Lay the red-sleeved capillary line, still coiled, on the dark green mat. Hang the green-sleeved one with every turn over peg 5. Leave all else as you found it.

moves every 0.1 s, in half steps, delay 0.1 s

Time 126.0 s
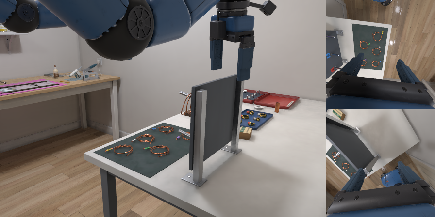C517 R539525401506599514538511408094e483498341 L462523476500600500428500570094e409489422

hold
R500496500 L501502505504498500500
R503492502501500498500 L502506515510498499500
R506482506504500498500 L504512528518496497500
R508472510505500496500 L506516541525494496500
R513464513506500494500 L506518548533494496500
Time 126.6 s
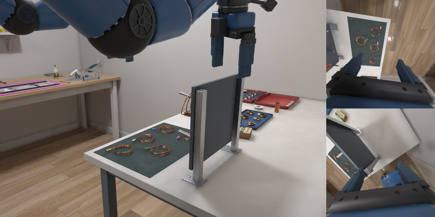C517 R540522402508598516538512408094e484497341 L463525481501599510426494567094e409490421

R516458516507500492500 L506514552535494495500
R518450517507500492500 L505508554538496495500
R518444520508500491500 L505502554538498495500
R520442521510500492500 L504498551540498496500
R520442521510500492500 L506494548540500496500
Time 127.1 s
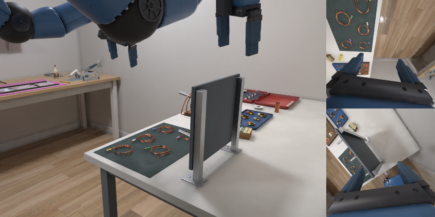C517 R545509407515596523539515409094e487492344 L465527496504591542423476559094e407495417

R519446518510500492500 L507488544540502496500
R518450517508500491500 L506482541539504497500
R517454515507500492500 L508478537539506497500
R513462513506500494500 L510474534539506497500
R510472511505502496500 L511472528537508496500
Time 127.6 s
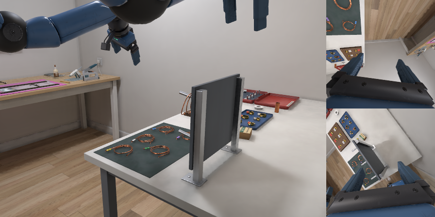C517 R550495412522593530540519410094e490486347 L467523507509569572424458550094e405501413

R506482506 L513470522536510498500
R503488502501500498500 L516466516538512499500
L517466510537514501500
L520464505535516500500
L522464499535516500500
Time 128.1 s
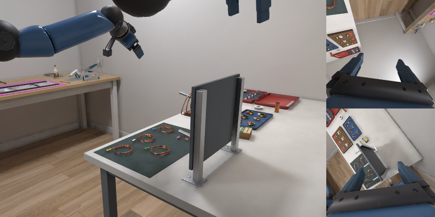C517 R552492413524592531540520411094e491483348 L471515512518541589429443541094e402506408

L525464494534516502500
L527466486533518503500
L530466481533520503500
L531470475533522503500
L533470468530524504500
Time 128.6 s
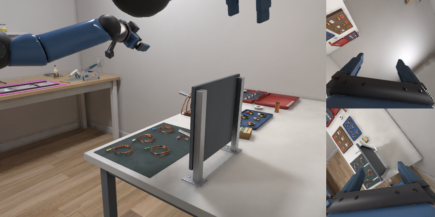C517 R552492413524592531540520411094e491483348 L479505509534513593436430533094e399510404

L533476464529524506500
L535478458529524506500
L536484452528524507500
L538486448527526509500
L538492444525528508500
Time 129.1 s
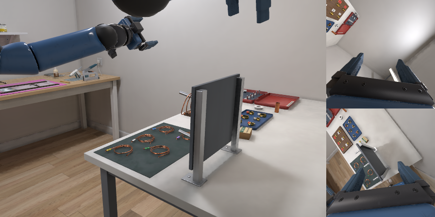C517 R552492413524592531540520411094e491483348 L489500498554491584448418525094e395514399

L536496440524528510500
L533502436523528512500
L531506432522528511500
L529512431521528512500
L529516429521528512500
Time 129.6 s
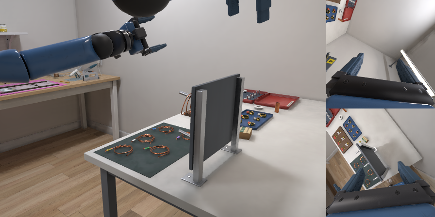C517 R552492413524592531540520411094e491483348 L498501480575481563463409518094e391517395

L528522426520530514500
L524528424518530517500
L521534422516530516500
L518540420516530516500
L513542419515530518500
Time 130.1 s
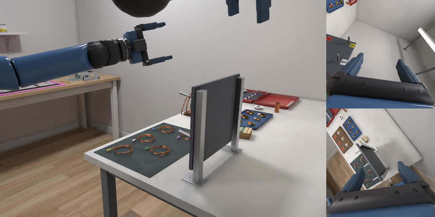C517 R552492413524592531540520411094e491483348 L505508459592485537480402510094e387520390

L507546422512530519500
L503546429512528519500
L500540442510522515500
L501530456507516511500
L499520474505510508500
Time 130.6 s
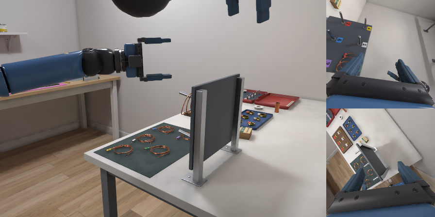C517 R552492413524592531540520411094e491483348 L506520440599498513497400501094e383522387

L500508488
L499500497
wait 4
L500498500
hold
hold
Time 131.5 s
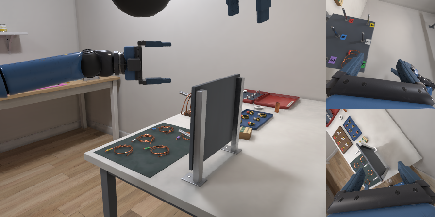C517 R552492413524592531540520411094e491483348 L506522438600500510500400500094e383523386

R500500500
R500508500e500508500 L498506499e500508500
R500520500e500522500 L498520499e500522500
R500536500e500538500 L500536500e500536500
R500546500e498546499 L500548500e502542501
R500552500e498550496 L500552500e502542501
R500548500e497546498 L500548500e502540501
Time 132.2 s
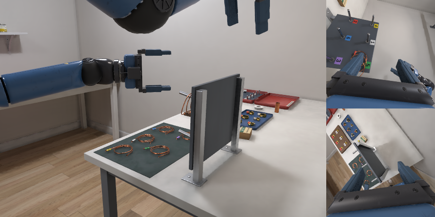C517 R552500413524592531540520411094e491490348 L506529438600500510500400500094e383530386

R498540499e498542499 L500542500e502540501
R498536499e500540500 L500536500e502540501
R498536499e500540500 L498538499e500540500
R500536500e500538500 L498538499e500540500
R500538500e500540500 L500538500e500540500
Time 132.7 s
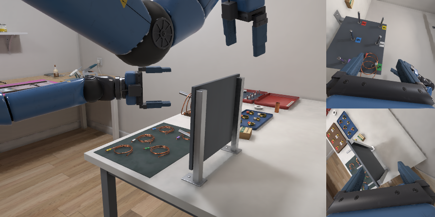C517 R552512413524592531540520411094e490502348 L506541438600500510500400500094e383541386

R500536500e502540501 L500534500e502540501
R500526500e503534502 L500526500e502540501
R500510500
hold
hold
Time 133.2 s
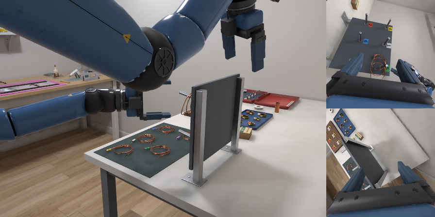C517 R552520413524592531540520411094e491511348 L506549438600500510500400500094e383551386

hold
hold
L509502493499502502496
L519502488
L529500482
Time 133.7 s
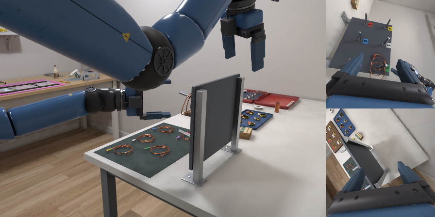C517 R552519413524592531540520411094e491511348 L507549438600500509500400500094e383550386

L535500477
L540498472497500501500
L538498471
L534498474
L529500478
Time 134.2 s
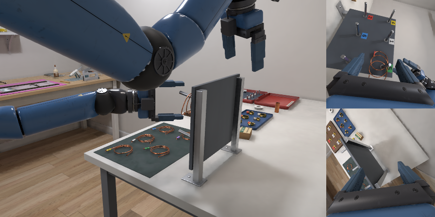C517 R552519413524592531540520411094e491511348 L517549431600501509501400501090e389548386

L523500481
L520500482
L515500486
L511498490
hold
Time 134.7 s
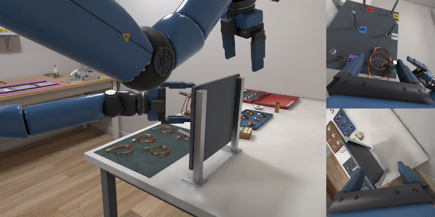C517 R552519413524592531540520411094e491511348 L523549426600501509501400501090e393547386

hold
hold
hold
L498500499500500500473
hold
hold
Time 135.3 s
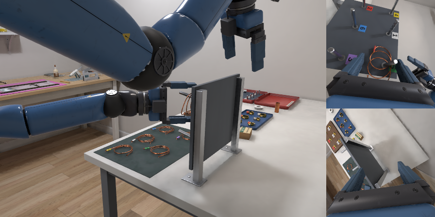C517 R552519413524592531540520411094e491511348 L524549426600501509501400502087e393547385

L500500500
hold
hold
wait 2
L496498502
L492494505
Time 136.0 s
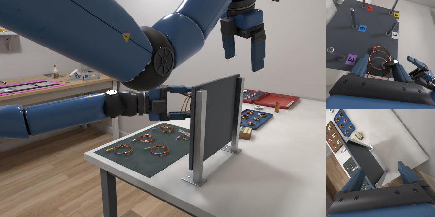C517 R552519413524592531540520411094e491511348 L524549425600501509501400502065e393547385

L490488508
L486484512
L480482518
L473482521
L469482525
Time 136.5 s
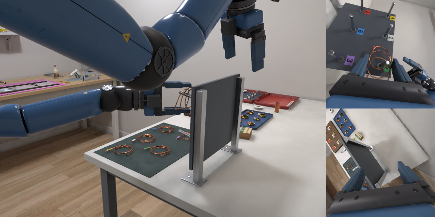C517 R552519413524592531540520411094e491511348 L520546429600501509501400502065e391547386

L465486528
L465488528
L469490525
L476494521
L482496515
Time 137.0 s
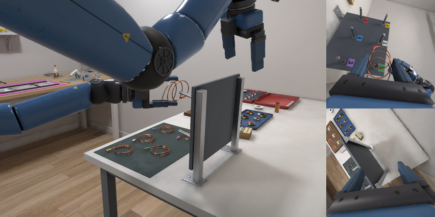C517 R552519413524592531540520411094e491511348 L511543437600501509501400502065e386549387

L490496506
L497498501
hold
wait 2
L497504501505502503500
L496512500511506504500
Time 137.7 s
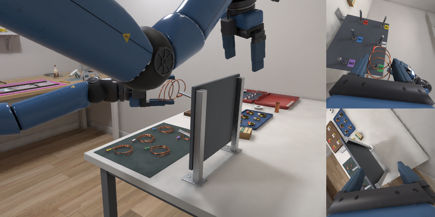C517 R552519413524592531540520411094e491511348 L509542438600501508501400501065e385549387

L493520500519510507500
L490526501524512510500
L488530500526514511500
L487534499528516512500
L487536499530516513500
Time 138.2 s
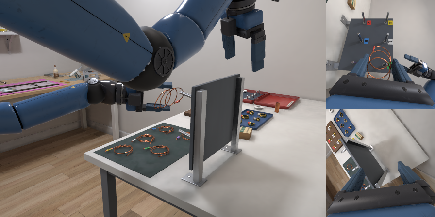C517 R552519413524592531540520411094e491511348 L507549438600509499508402480065e385549389

L487534502532516512500
L487534502532516512500
L486534501530516513500
L485536502530516513500
L486536503531516511500
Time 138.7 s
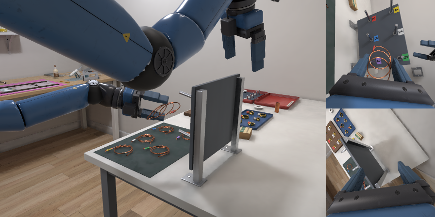C517 R552519413524592531540520411094e491511348 L503559438597522488514414451065e386548392

L487536502531516511500
L485534502531516514500
L485534502531514514500
L485536502530514513500
L485536502530516513500
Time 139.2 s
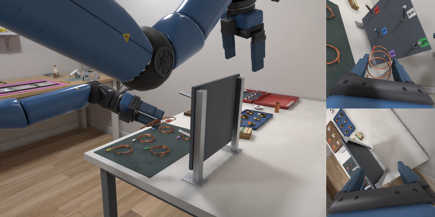C517 R552519413524592531540520411094e491511348 L499569439591538483513434426065e387547395

L486536503531516511500
L486536503531516511500
L485536505530516513500
L485534505531516514500
L484534504531516514500
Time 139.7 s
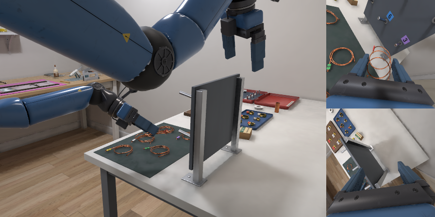C517 R552519413524592531540520411094e491511348 L495579440583553483507460409065e387546396

L484534504531516511500
L485534505531516511500
L485536505530514513500
L485536505528514512500
L488540504524512510500
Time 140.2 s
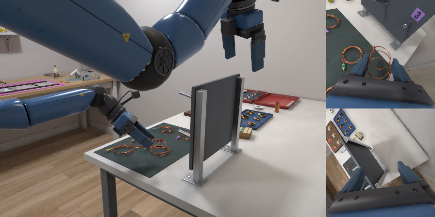C517 R552519413524592531540520411094e491511348 L491589442574566488495488401065e388546395

L491542504518508509500
L493542503511506504500
L496540502
L497532501502500501500
L498524499
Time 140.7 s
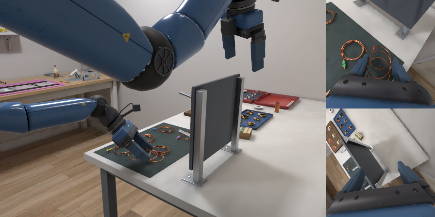C517 R552519413524592531540520411094e491511348 L489601443570571492489500401065e388546395

L500518500
L500512500
hold
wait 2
L500500500500500500513
hold
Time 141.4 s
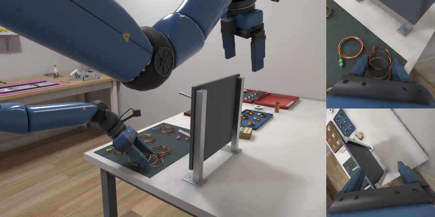C517 R552519413524592531540520411094e491511348 L489604443570571493489500401065e389545396

hold
hold
hold
hold
hold
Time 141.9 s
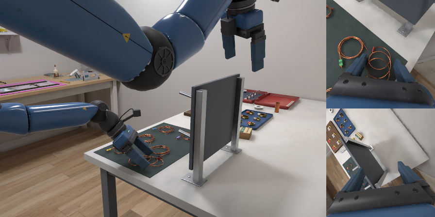C517 R552519413524592531540520411094e491511348 L489604443570571493489500401078e389545396

hold
L500480500500500500504
L501462503501498498500
L506454510502492497500
L508458521500486496500
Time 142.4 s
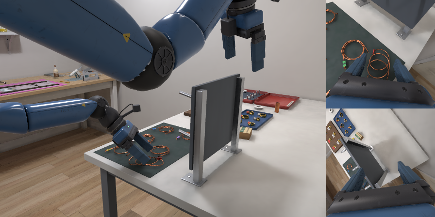C517 R552520413524592531540520411094e491511348 L489599443571570494491501400078e388546395

L515472534501476491500
L517488545502470489500
L519496546502468489500
L520496549503466488500
L518496548503466488500
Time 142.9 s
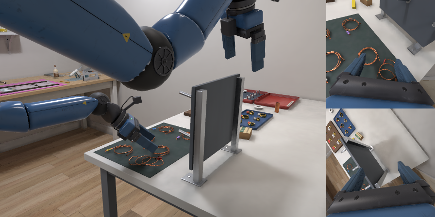C517 R552519413524592531540520411094e491511348 L494594454576564513516501401082e389546395

L515498546502468489500
L512498538501474491500
L508498526501482494500
L504498512502492497500
L501500503501498498500
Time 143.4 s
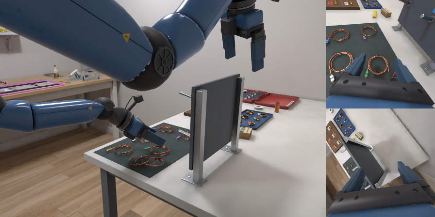C517 R552519413524592531540520411094e491511348 L497594464575558531539500408082e392544396

hold
hold
hold
L502506501
L506512501
L510518503
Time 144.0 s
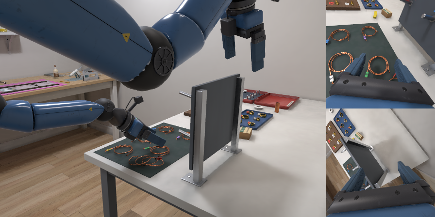C517 R552519413524592531540520411094e491511348 L498595464576557532539500408082e392544396

L511522504
L509526505
L507526504
L505522503
L503518502
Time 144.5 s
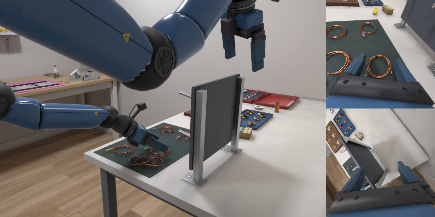C517 R552519413524592531540520411094e491511348 L500601466576557532539500408082e397540400

L502514501
L500510500
hold
hold
L500498500500500500480
hold
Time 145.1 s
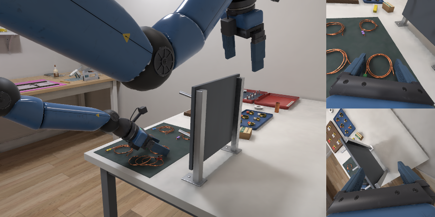C517 R552519413524592531540520411094e491511348 L501604466576557532539500408082e399538401

L500500500
hold
hold
hold
L500500500500500500494
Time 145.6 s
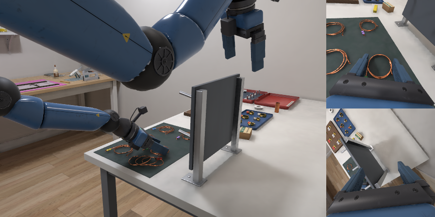C517 R552519413524592531540520411094e491511348 L501604466576557532539500408067e399538402

hold
hold
L500488500
L501478498
L502466497496498500500
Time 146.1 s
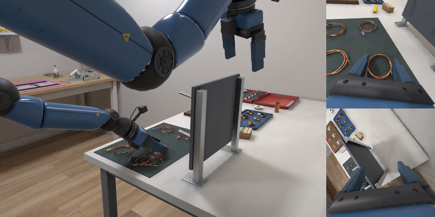C517 R552520413524592531540520411094e491511348 L501603466576557532539500408067e399539401

L500458496492496498500
L500456493488492497500
L502460489480488498500
L504464486474486496500
L503466483471484494500
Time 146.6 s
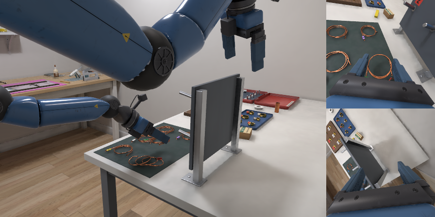C517 R552519413524592531540520411094e491511348 L501592464574560530545488412067e396542398

L504468481468484495500
L504468481466484494500
L506468482468484495500
L504468481468482495500
L504468481468482495500
